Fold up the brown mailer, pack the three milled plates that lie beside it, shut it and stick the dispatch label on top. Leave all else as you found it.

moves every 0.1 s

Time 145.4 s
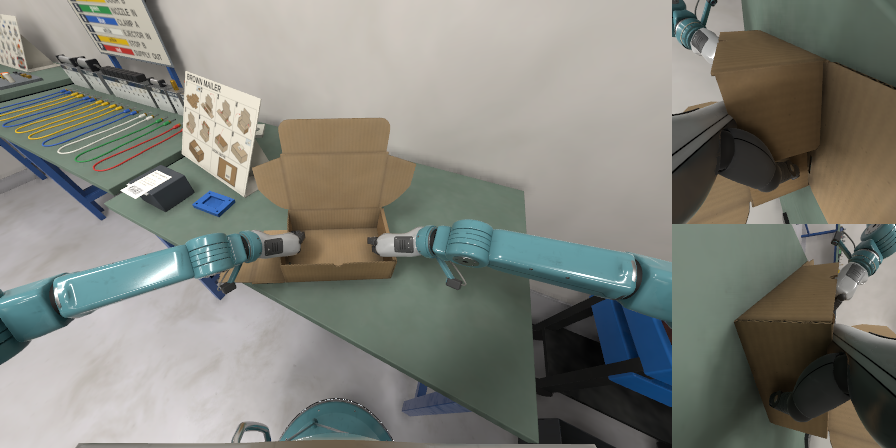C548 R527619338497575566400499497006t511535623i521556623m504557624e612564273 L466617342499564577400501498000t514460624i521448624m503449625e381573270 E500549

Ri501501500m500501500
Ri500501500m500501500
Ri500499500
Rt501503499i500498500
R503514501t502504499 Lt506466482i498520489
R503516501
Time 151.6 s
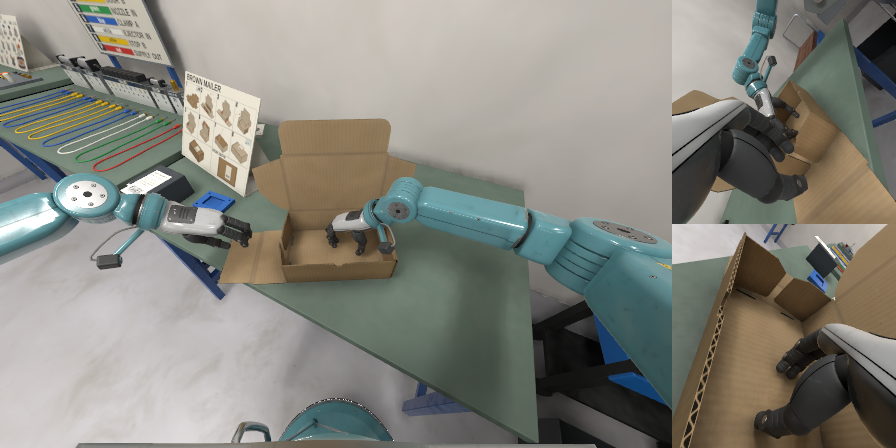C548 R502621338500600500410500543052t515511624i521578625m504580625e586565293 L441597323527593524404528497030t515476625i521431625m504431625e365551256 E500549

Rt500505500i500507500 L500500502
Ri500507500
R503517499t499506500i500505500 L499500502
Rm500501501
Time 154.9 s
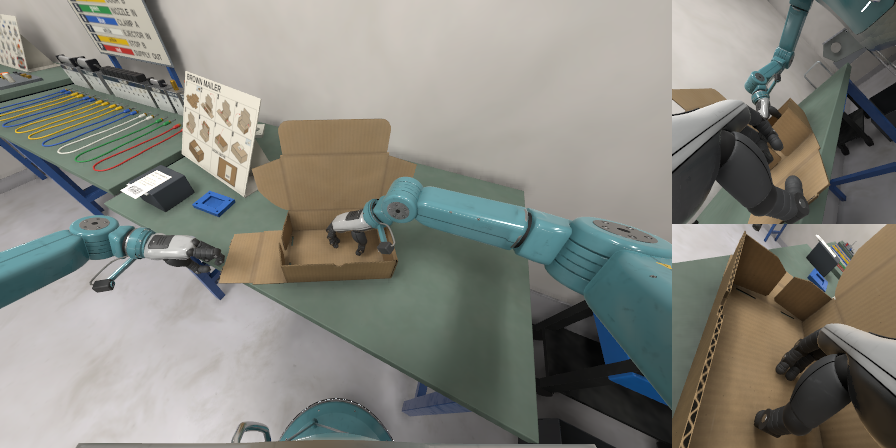C548 R502621338500600500410500543049t516512625i521574625m504577625e586565293 L427613318555583504417555498022t516480608i517430607m506456574e368561256 E500549

Lm500500501
Lt500499499i500499500
L499502502t500493498i501507498m500500498
Lt500499500i500499500m500500501
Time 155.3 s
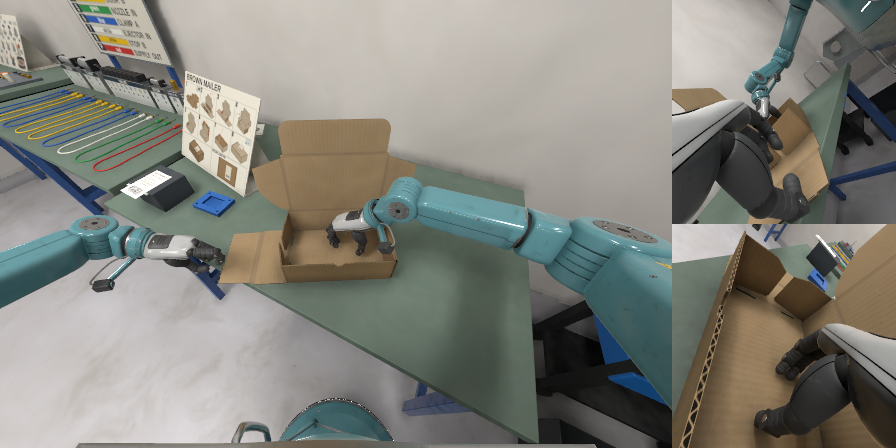C548 R502621338500600500410500543049t516512625i521574625m504577625e586565293 L426614318555584504416555498019t516478606i517432606m506456573e368561256 E500549

Lt501500501m500500501
Lt500501501i499496501m500500501
hold
L500502501
L501512499499500500500
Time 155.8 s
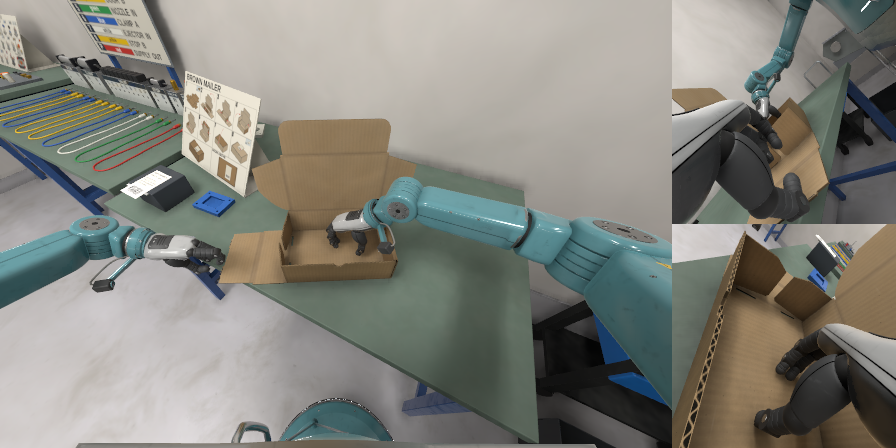C548 R502621338500600500410500543049t516512625i521574625m504577625e586565293 L426614318555584504416555498021t516478607i517428607m506456575e368561256 E500549

L501523497498500500500
L501529495498500500500
L502528495e506516498
L507519498499500500500e506515499
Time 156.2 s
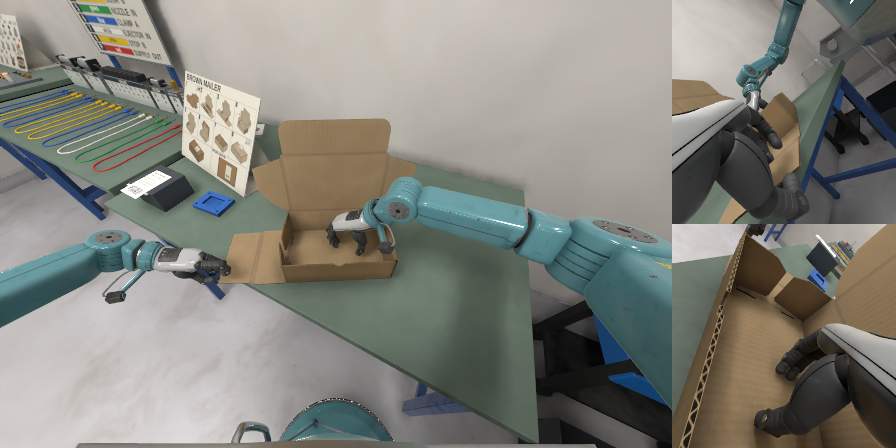C548 R502621338500600500410500543049t516512625i521574625m504577625e586565293 L427624316555584503417555497021t516478607i517428607m506456575e370567256 E500549

L513509501
L516503504
L516501503500500501500
L511493503499500504500
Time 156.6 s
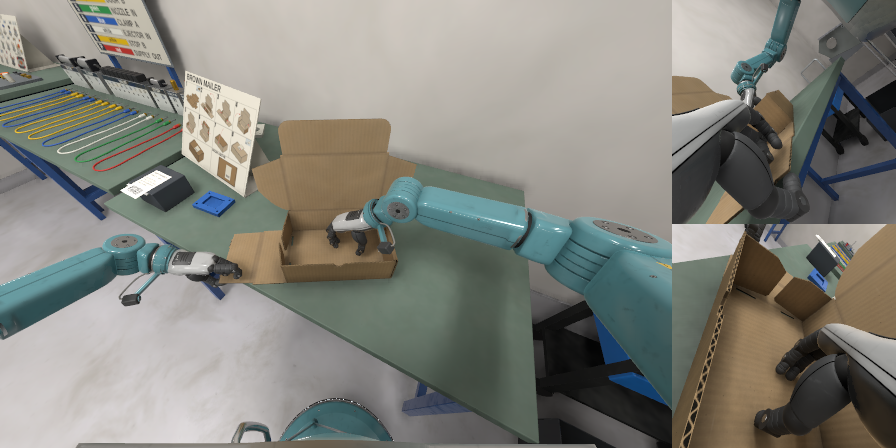C548 R502621338500600500410500543049t516512625i521574625m504577625e586565293 L433626316555584502416555497021t516478607i517428607m506456575e372570256 E500549

L506484504499500507500
L505481511499500511500
L507484518499500514500
L509487524500500515500
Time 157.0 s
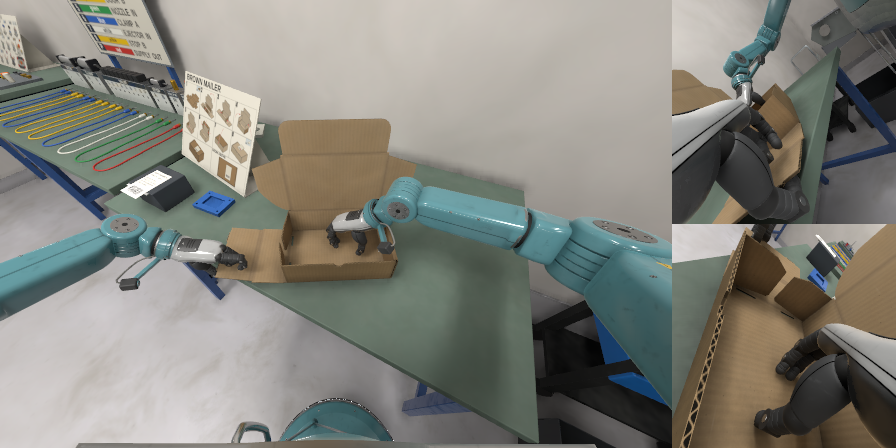C548 R502621338500600500410500543049t516512625i521574625m504577625e586565293 L436620320541591501409541496022t516478607i517428607m506456575e371564259 E500549

L510489526500500515500
L514489524499500515500t500501499
L518488521499500515500
L522489518499500515500e514488528
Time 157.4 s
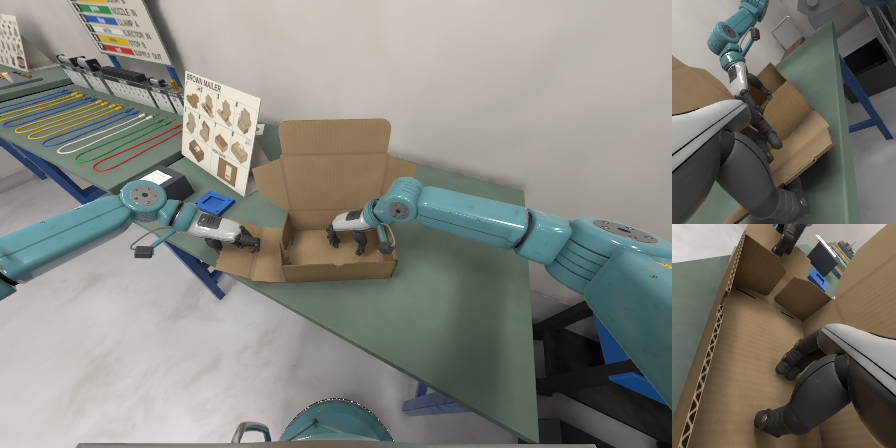C548 R503621338500600500410500543049t516512625i521574625m504577625e586565293 L439615328523597500403523496022t517479606i517428607m506456575e375561270 E500549

L525492516499500516500
L525489512499500513500t500499500
L525483508500500509500
L525477504500500505500
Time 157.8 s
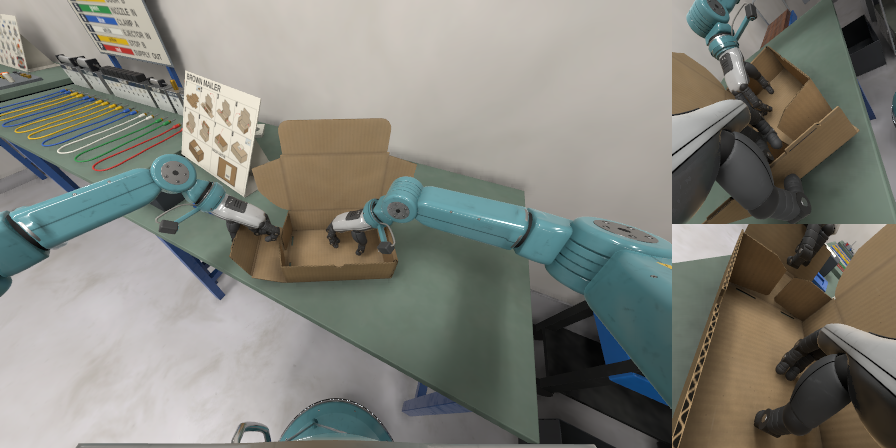C548 R503620337500600500410500543049t516512625i521574625m504577625e586565293 L449609333502600500400502495023t517480606i517428607m506456575e382556280 E500549

L526474502t499498500
L527475502
L528476502
L527480502
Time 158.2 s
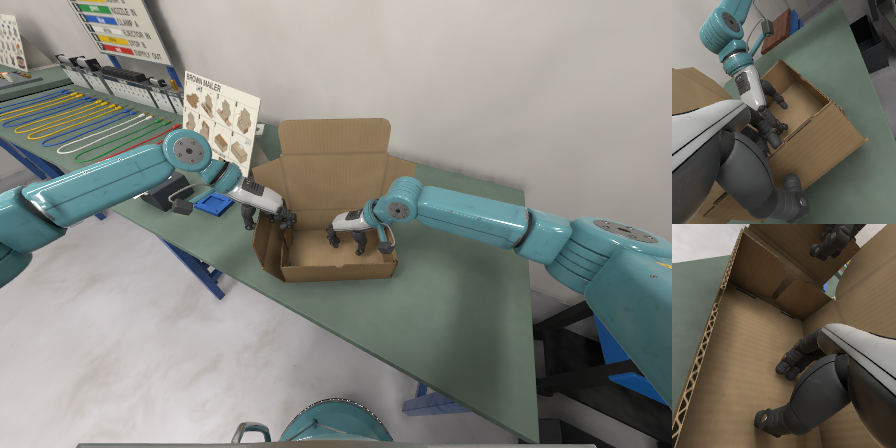C548 R502620337500600500410500543049t516512625i521574625m504577625e586565293 L461598334500600500400500495022t516479607i517428607m506456575e387553286 E500549

L526485502e514491513
L524490503
L521493503
L506488502
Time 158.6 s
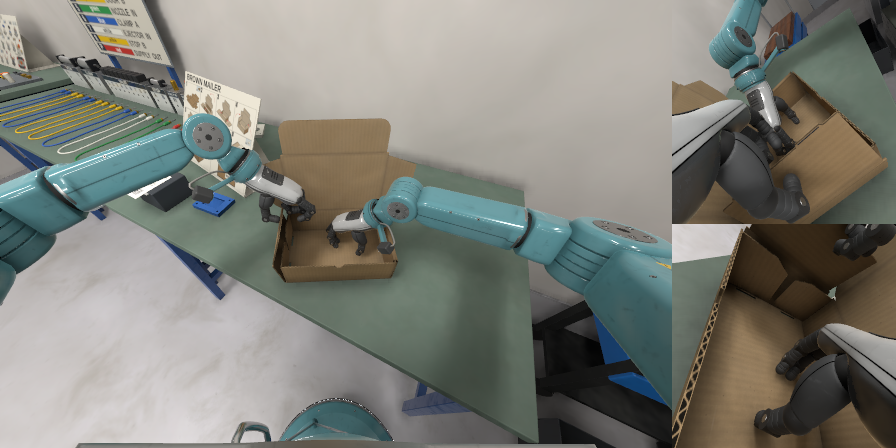C548 R502621338500600500410500543049t516512625i521574625m504578625e586565293 L471592334500600500400500495022t516479607i517428607m506456575e393550291 E500549

L489480502t501498499
L477477501501500499500
L471479500502500497500
L468484500504500493500t500501500
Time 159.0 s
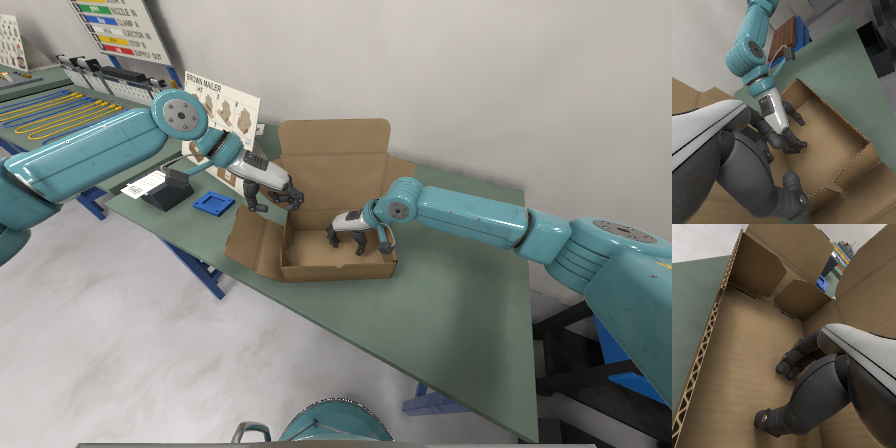C548 R502621338500600500410500543049t516512625i521574625m504578625e586565293 L463583334502600502400502495020t517477606i517428607m506456575e387547287 E500549

L465491500506499490500
L464495500508499489500e470503467
L466496500508499489500e473502467
L478497501505500492500
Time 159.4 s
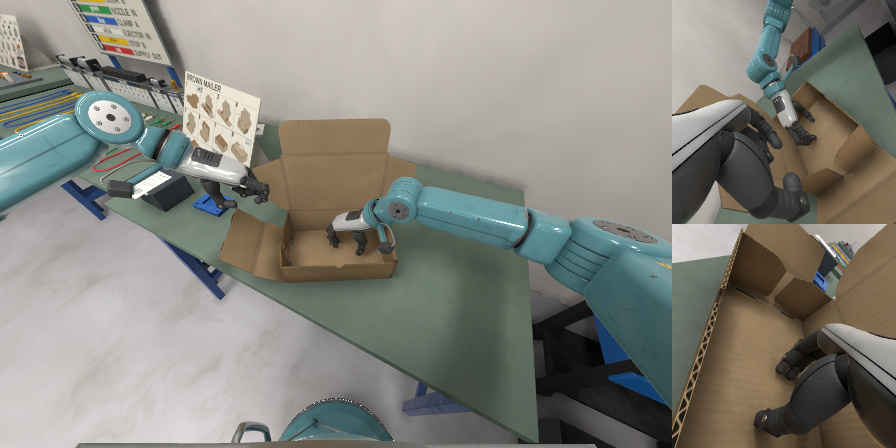C548 R502621338500600500410500543049t516512625i521574625m504578625e586565293 L449579334517598513402518495022t517478606i517428607m506456575e375548274 E500549

L492500502502500497500
hold
hold
hold
Lt500501501i500499502
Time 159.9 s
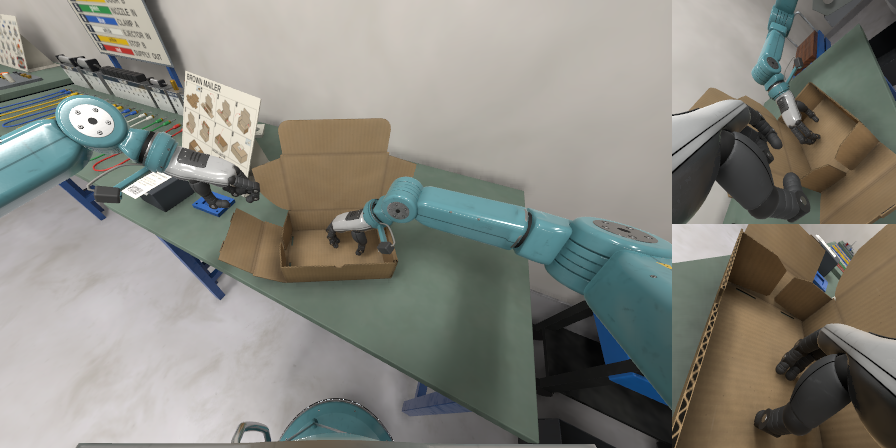C548 R502621338500600500410500543049t516512625i521574625m504578625e586565293 L447579334520597515402521496022t517479606i517428607m506456575e374548272 E500549

Lt501504508i500493510m499499509
Lt502515516i501481516m498488532
Lt500526516i502476514m498467546
Lt499526508i505477505m499446537
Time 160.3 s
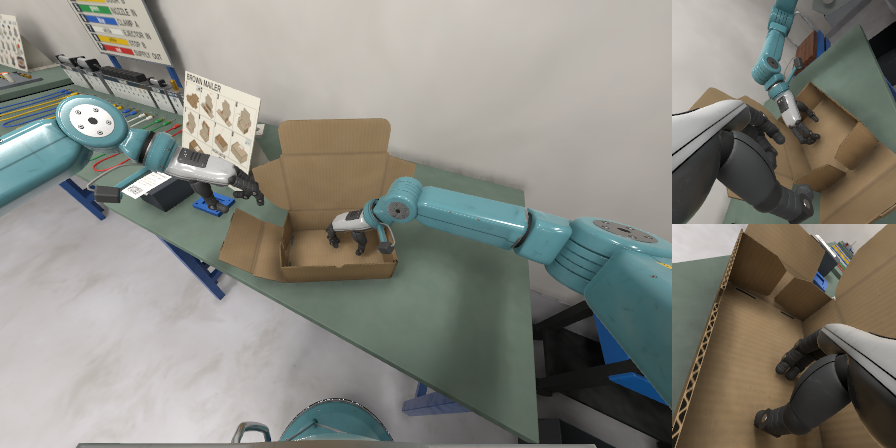C548 R502621338500600500410500543049t516512625i521574625m504578625e586565293 L447579334520597515402521496052t518494622i517407624m504445608e374548272 E500549

Lt499518501m500452518
Lt498508499i503494499m500470503
Lt498504500m500487500
hold
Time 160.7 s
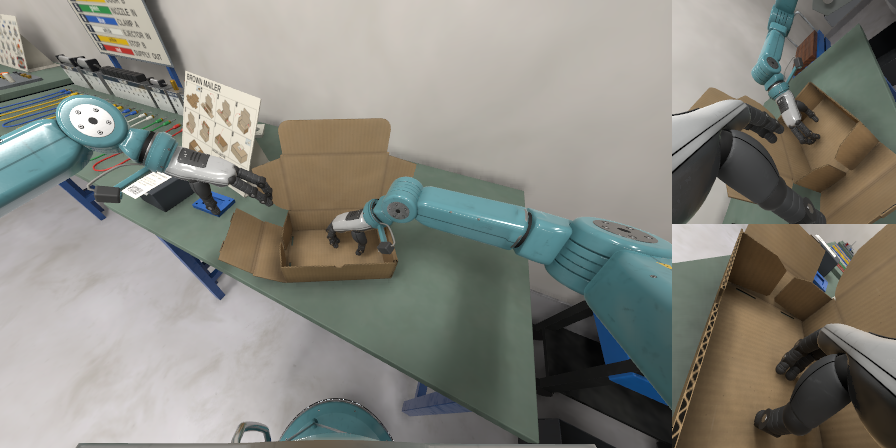C548 R502621338500600500410500543049t516512625i521574625m504578625e586565293 L447579334520597515402521496096t516512623i521394624m504396626e374548272 E500549

Lm500498500
hold
L491504502500500499500t500496501i500509501m500504499
L474509502500500498500t500490501i500515501m500510499
